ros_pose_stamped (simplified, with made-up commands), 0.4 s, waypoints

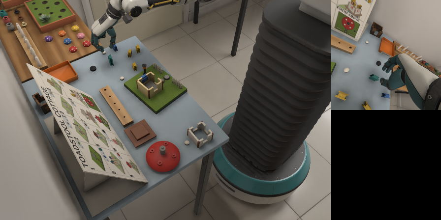R 522 -552 889, 0 0 -100, 93 -37 0, 23, tips 15 28 124, 24 66 125, 6 66 125, -10 40 66, -21 39 60. Base. Camera 934 298 1684, -38 -46 -80, -75 66 -2
pose: {position: {x: 0.5224, y: -0.5524, z: 0.8886}, orientation: {x: -0.826, y: -0.563, z: 0.001, w: 0.000}}
gripper: {position: 0.0228}
thumb: {thumb_x: 0.0148, thumb_y: 0.0281, thumb_z: 0.1241}
index: {index_x: 0.0236, index_y: 0.0660, index_z: 0.1249}
middle: {middle_x: 0.0061, middle_y: 0.0659, middle_z: 0.1253}
ring: {ring_x: -0.0098, ring_y: 0.0402, ring_z: 0.0658}
little: {little_x: -0.0211, little_y: 0.0394, little_z: 0.0595}
base: {forward: 0.0000, left: 0.0000, turn_left: 0.000}

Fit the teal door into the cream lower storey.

pose: {position: {x: 0.5232, y: -0.5430, z: 0.8633}, orientation: {x: -0.823, y: -0.568, z: 0.000, w: 0.003}}
gripper: {position: 0.0225}
thumb: {thumb_x: 0.0149, thumb_y: 0.0281, thumb_z: 0.1242}
index: {index_x: 0.0236, index_y: 0.0661, index_z: 0.1249}
middle: {middle_x: 0.0061, middle_y: 0.0660, middle_z: 0.1253}
ring: {ring_x: -0.0099, ring_y: 0.0401, ring_z: 0.0657}
little: {little_x: -0.0208, little_y: 0.0395, little_z: 0.0596}
base: {forward: 0.0004, left: 0.0005, turn_left: 0.000}
